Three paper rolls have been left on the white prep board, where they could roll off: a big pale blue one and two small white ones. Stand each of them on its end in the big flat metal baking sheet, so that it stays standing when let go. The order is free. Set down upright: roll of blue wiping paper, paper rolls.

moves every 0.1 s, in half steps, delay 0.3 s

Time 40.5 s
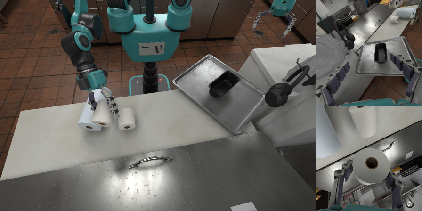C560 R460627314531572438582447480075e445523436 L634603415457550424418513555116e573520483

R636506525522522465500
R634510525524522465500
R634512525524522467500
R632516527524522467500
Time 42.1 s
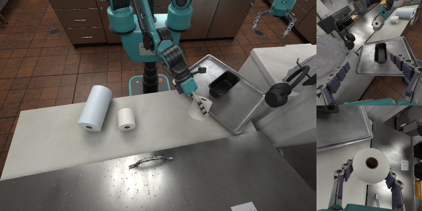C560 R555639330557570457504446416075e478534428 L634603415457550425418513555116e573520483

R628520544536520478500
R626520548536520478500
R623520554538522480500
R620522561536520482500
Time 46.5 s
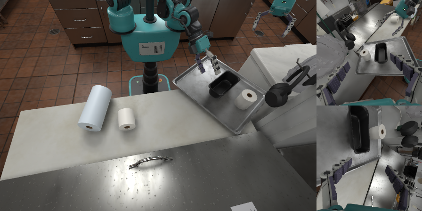C560 R564630375550571451530432433101e476519455 L634603415458550424418514555116e573520483

R392510474476478533500
R392510472476478535500
R392510470478478535500
R394510470478478535500
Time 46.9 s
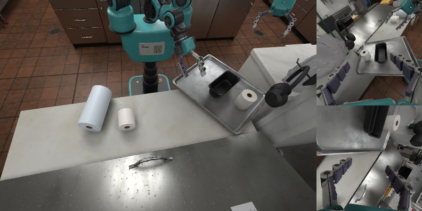C560 R545632371544572446552431450101e470517456 L634603415458550424418514555116e573520483

R394510468480478535500
R395512466480478537500
R393512466482478538500
R395512466482476538500
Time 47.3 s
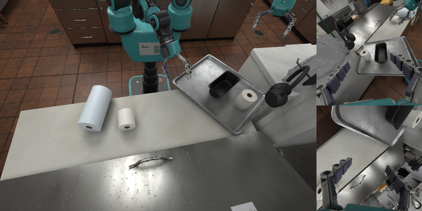C560 R525635365536572441573439470101e465516455 L634603415458550424418514555116e573520483

R395512464484476538500
R395514464484476538500
R395514462486478538500
R395514462486478538500
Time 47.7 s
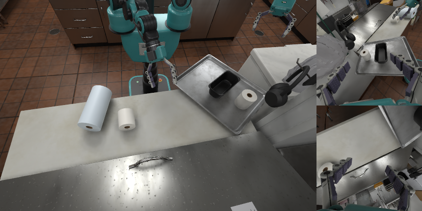C560 R507637359529573438588454487101e461516453 L634603415458550424418514555116e573520483

R397516461488476540500
R397518461488476540500
R397520459490476539500
R400522457492480533500
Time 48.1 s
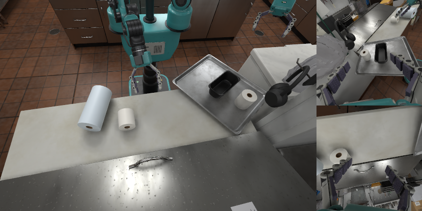C560 R492640353523574436596472501101e459517449 L634603415458550424418514555116e573520483

R408526454495484529500
R429528458496490519500
R452528465
R473518479
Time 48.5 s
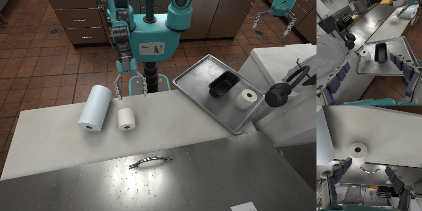C560 R475644346516574435598493516101e455519443 L634603415458550424418514555116e573520483

hold
hold
hold
hold
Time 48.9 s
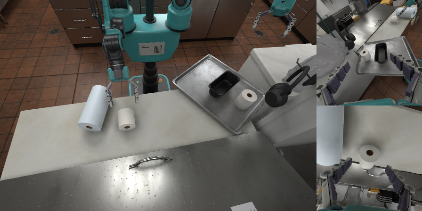C560 R467649340513574435598500520101e453523435 L634603415458550424418514555116e573520483

R501522478
R505544457
R507562441
R508560443
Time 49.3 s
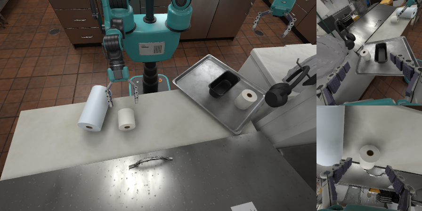C560 R467649339513574435598500519101e453524433 L634603415458550424418514555116e573520483

R507552453
R506540465 L496496504
R503528475
R502518484
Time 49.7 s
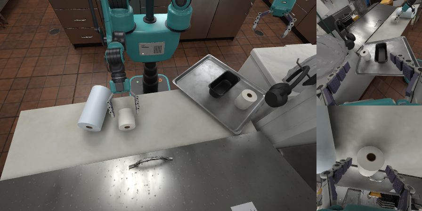C560 R468659330513574434598500519101e454532423 L634603415458550424418514555116e573520483

hold
R498502496
R498498500
R498498500500500500470
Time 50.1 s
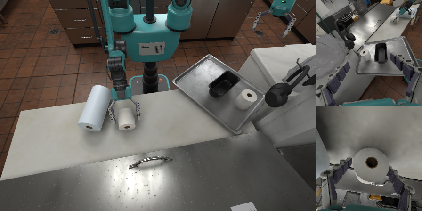C560 R469664326513574435598500519101e455538416 L634603415458550424418514555116e573520483

hold
hold
hold
hold
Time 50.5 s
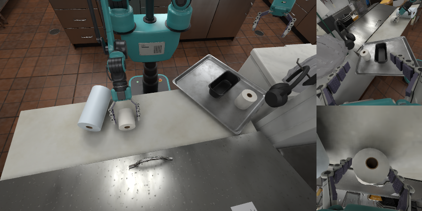C560 R469665325513575435598500519094e455538416 L634603415458550424418514555116e573520483

hold
R496494502500500500495
R496478502
R498456502
R498432502
R498422504
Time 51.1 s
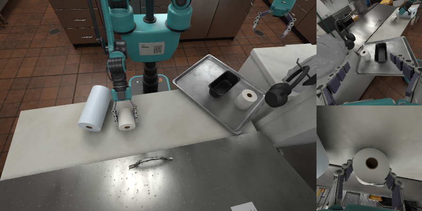C560 R469665325513575435598500519075e455538416 L634603415458550424418514555116e573520483

R498440502
R498466502
hold
hold
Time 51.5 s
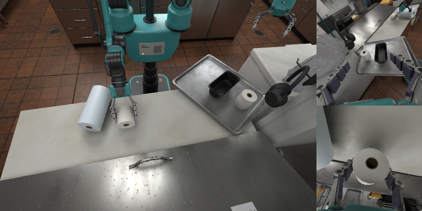C560 R469656325513575435598500519075e454532423 L634603415458550424418514555116e573520483

hold
R525494503500502496500
R553490504501506490500
R575488504504512481500
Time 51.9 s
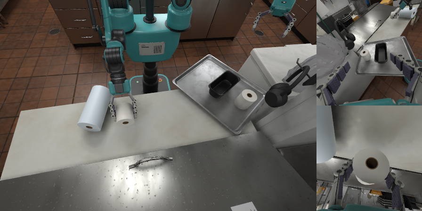C560 R469652325513575435598500519075e454529426 L634603415458550424418514555116e573520483

R579488503505518473500
R579490505506522465500
R579490505508524461500
R579488505510524461500
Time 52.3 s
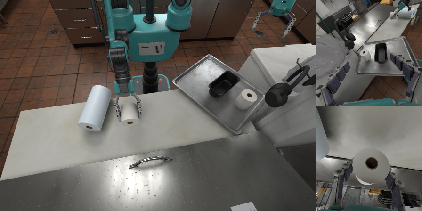C560 R476651325514574435599495516075e457529426 L633603415458550424418514555116e573520483

R581488505512524460500
R581488505514522460500
R581490507514522460500
R579490507514524460500
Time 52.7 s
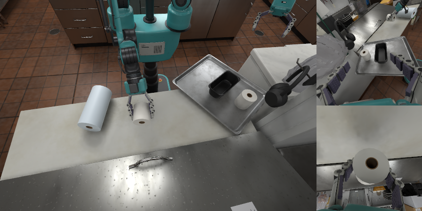C560 R492650326522574436596471500075e462529427 L633603415458550424418514555116e573520483

R579490507516524462500
R579490507518524462500
R579490507518522464500
R579490507520522463500
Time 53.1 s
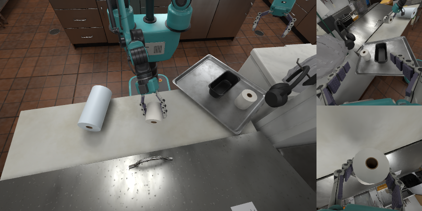C560 R505649326529573438587453486075e465530427 L634603415458550424418514555116e573520483

R579490507520522463500
R580490509522524463500
R580490509522524465500
R580490509522522465500
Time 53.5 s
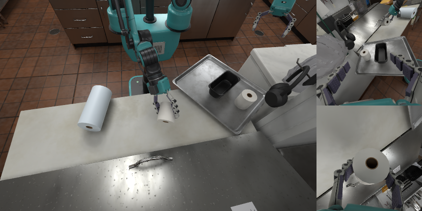C560 R521648327537572442569437466075e471532427 L634603415458550424418514555116e573520483

R579490507524522465500
R579492507524522467500
R578492509526522467500
R578492511527522469500
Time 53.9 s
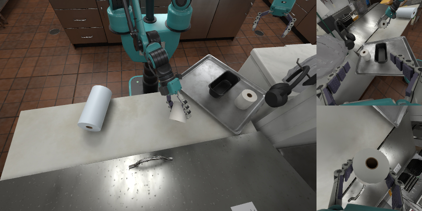C560 R533647328543572445552430450075e474533427 L634603415458550424418514555116e573520483

R578492511529522469500
R580494511529522471500
R578496509529522471500
R578496511531522470500
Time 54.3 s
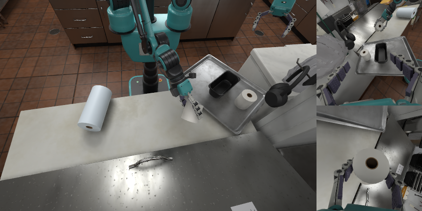C560 R547646329550570450530431434075e478535426 L634603415458550424418514555116e573520483

R576496511531522472500
R578498513533520472500
R578500515533520474500
R576502515533520474500
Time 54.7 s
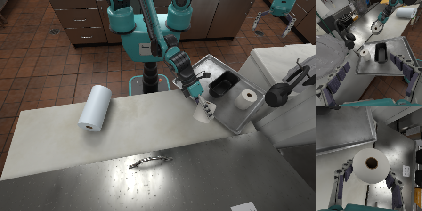C560 R561646330556570455509441420075e483539425 L634603415458550424418514555116e573520483

R574504518533522476500
R574508518535522476500
R573510520536520478500
R573514520536520480500
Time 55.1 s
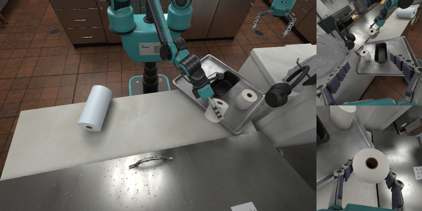C560 R575647332562569462490459410075e488543423 L634603415458550424418514555116e573520483

R568516516534518482500
R568522514530516484500
R564530511525512487500
R549538508515508490500
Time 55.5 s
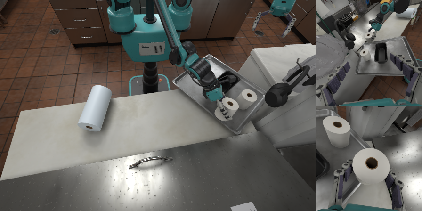C560 R588650335566568468474481405075e493549422 L634603415458550424418514555116e573520483

R533544506507504495500
R515540504
R504530504
R500516502
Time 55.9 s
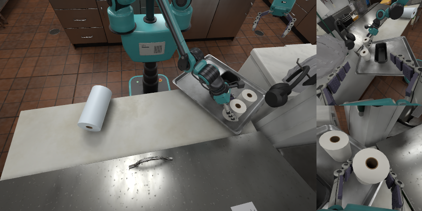C560 R600655336569567473465499406075e499558420 L634603415458550424418514555116e573520483

hold
hold
hold
R498500500500500500522
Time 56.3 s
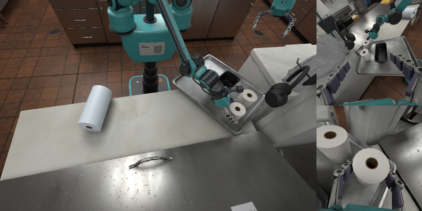C560 R602662337570567474465500406075e501563418 L634603415458550424418514555116e573520483

hold
hold
hold
R492490503
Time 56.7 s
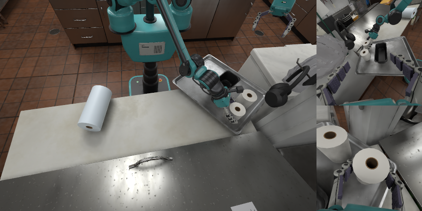C560 R602662337570567474464501407076e501563418 L633603415458550424418514555116e573520483

R477470511498500502500
R458446517494498503500
R438424523485494508500
R425412527475490513500
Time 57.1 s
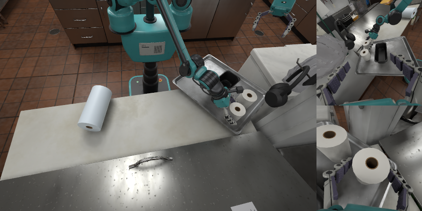C560 R601661337570567474464500407097e501562418 L634603415458550424418514555116e573520483

R419412529468488518500
R415416532464486522500
R415424532465484524500
R411428530465482526500
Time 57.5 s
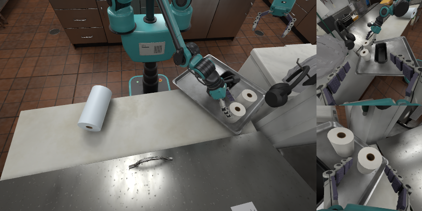C560 R592650340567568470468489406097e496551423 L633603415458550424418514555116e573520483

R407432531465482526500
R403436531467482528500
R399442534467482530500
R397448534469482532519
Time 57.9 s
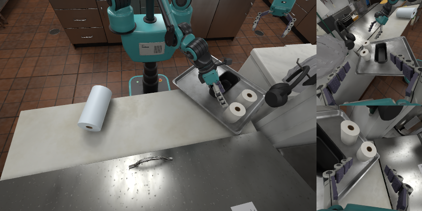C560 R577637346560570461481466408097e487535433 L634603415458550424418514555116e573520483

R393456534469482532500
R391462535471482531500
R389470537474482533500
R387476537476482535500
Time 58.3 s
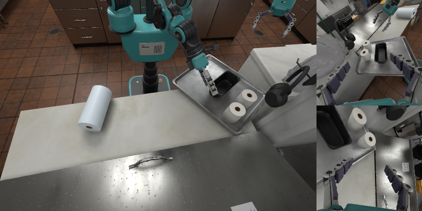C560 R560627351553572454498447415097e476524444 L634603415458550424418514555116e573520483

R385484535476482537500
R383488534478480537500
R380494528478480537500
R378498524480480538500
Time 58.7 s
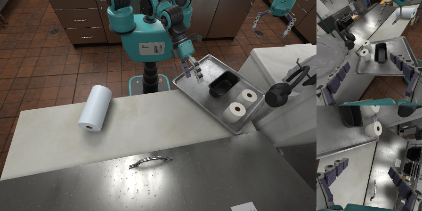C560 R541623357544573448519436426116e466517455 L633603415458550424418514555116e573520483

R377502518482480538500
R377504514484480540500
R376506510486480540500
R376510506486478540500
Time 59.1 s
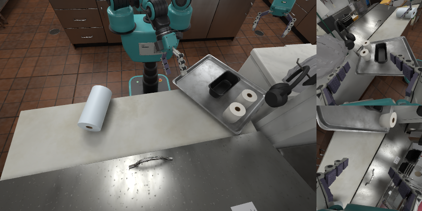C560 R521622362534575443542434438116e457513465 L633603415458550424418514555116e573520483

R375514502489478542500
R375516498491478541500
R375518494493478541500
R374520490495478541500
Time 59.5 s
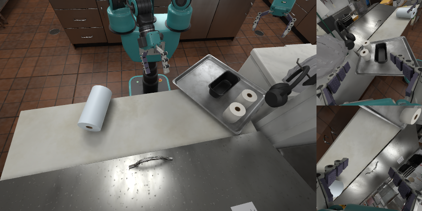C560 R500624364524577440565441451116e452512472 L634603415458550424418514555116e573520483

R374522488497478541500
R373522484497478543500
R375524484499476542500
R375526482501476542500
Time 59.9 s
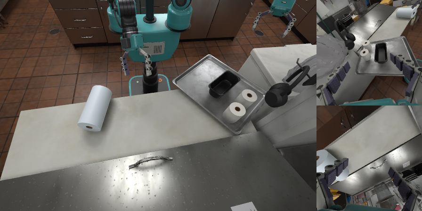C560 R479627363514578440583457464116e450512474 L634603415458550424418514555116e573520483

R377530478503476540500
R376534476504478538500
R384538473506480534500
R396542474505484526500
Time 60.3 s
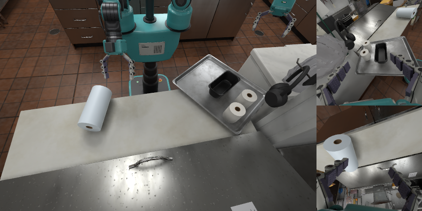C560 R458632360503580440595479478116e449512470 L634603415458550424418514555116e573520483

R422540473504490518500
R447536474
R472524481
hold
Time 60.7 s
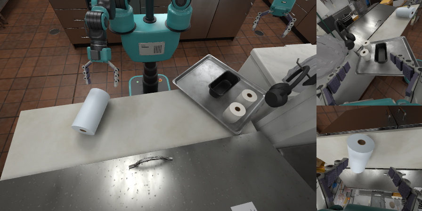C560 R440639356496582442599497489116e447514458 L634603415458550424418514555116e573520483

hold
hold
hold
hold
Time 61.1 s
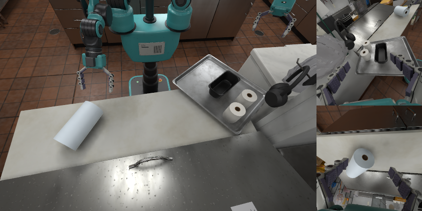C560 R435643353494582443600500490116e445517450 L634603415458550424418514555116e573520483

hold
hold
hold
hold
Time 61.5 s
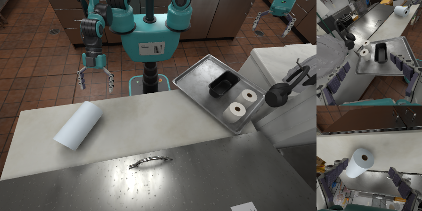C560 R435643353494582443600500490116e445517449 L634603415458550424418514555116e573520483

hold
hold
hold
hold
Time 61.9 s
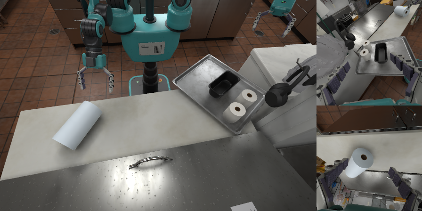C560 R435643353494582443600500490116e445517449 L634603415458550424418514555116e573520483

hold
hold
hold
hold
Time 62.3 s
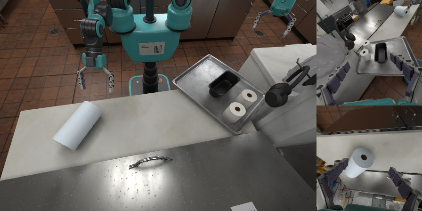C560 R435643353494582443600500490116e445517449 L634603415458550424418514555116e573520483

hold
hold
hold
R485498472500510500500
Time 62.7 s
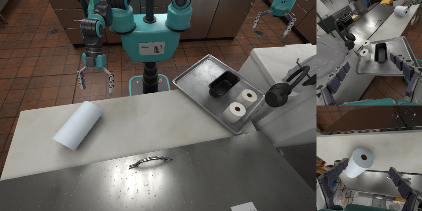C560 R435643353494582443600500490116e445517449 L634603415458550424418514555116e573520483

R469498441500520500500
R458500414500532500500
R453506407500538500500
R456522410498540500500
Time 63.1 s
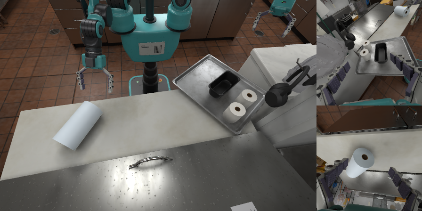C560 R434643351492582443599500487116e445517449 L634603416458550424418514555116e573520483

R461538420498536500500
R466556433498524500500
R474564447
R477560460
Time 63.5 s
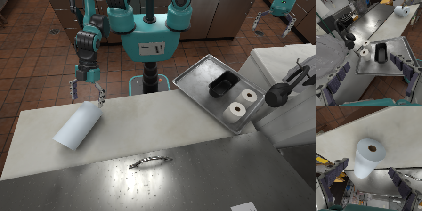C560 R426645335481582446594500466116e445521438 L634603415458550424418514555116e573520483

R482550468
R485534478
R490524485
hold
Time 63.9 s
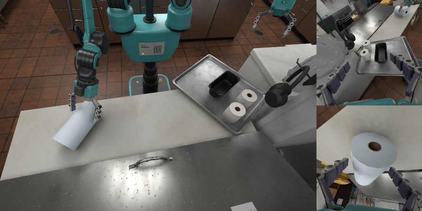C560 R422656325476582448591500459116e443531424 L633603415458550424418514555116e573520483

hold
hold
R498498502500500500476
hold
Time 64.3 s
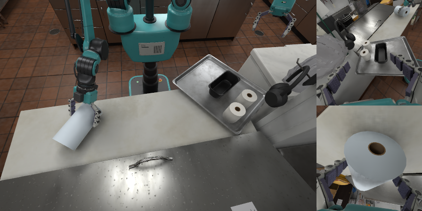C560 R421661323477582448591500459116e442535419 L633603415458550424418514555116e573520483

hold
hold
R498494500
R498478500
